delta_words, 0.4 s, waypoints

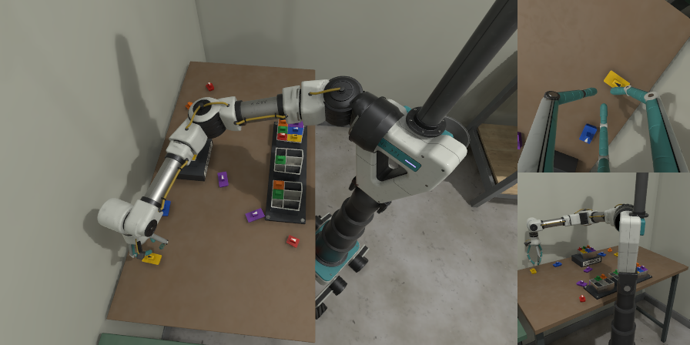R -363 1004 285, 1 100 0, -99 1 13, 31, tips 0 -22 200, 19 11 200, -19 11 199. Base. Camera 1946, 0 86 50, 100 0 0

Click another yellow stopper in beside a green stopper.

R left 23 down 53 near 26 cw 4 tipleft 1 open 1t500500500i500500500m500500500 B500500500
